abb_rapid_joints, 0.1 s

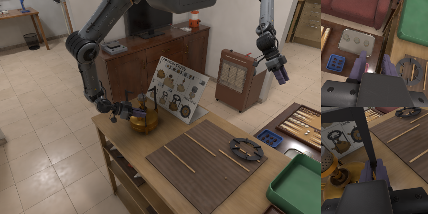R joints -14 52 -99 66 54 44 36, -1 -272 152, 39 82 -42, 90 -44 0, 11. L joints 18 68 -69 121 5 -54 83, 414 303 311, 64 6 -77, 10 -99 0, 34. Torso joints 786. Base. Camera 769 -763 854, -63 50 -59, 63 77 -2
T_ROB_R: MoveAbsJ [-14.1,52.3,-98.6,66.2,54.4,43.5,35.5], vmax, fine, tool0;
T_ROB_R: g_MoveTo 11.4;
T_ROB_L: MoveAbsJ [17.7,68.1,-69.2,120.8,5.0,-54.4,83.1], vmax, fine, tool0;
T_ROB_L: g_MoveTo 34.4;
Set_torso [786.0];
Set_base [0.0,0.0,0.0];

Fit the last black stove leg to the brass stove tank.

T_ROB_R: MoveAbsJ [-14.6,51.3,-97.8,64.6,54.4,44.0,36.0], vmax, fine, tool0;
T_ROB_R: g_MoveTo 0.0;
Set_base [-0.1,0.1,0.0];
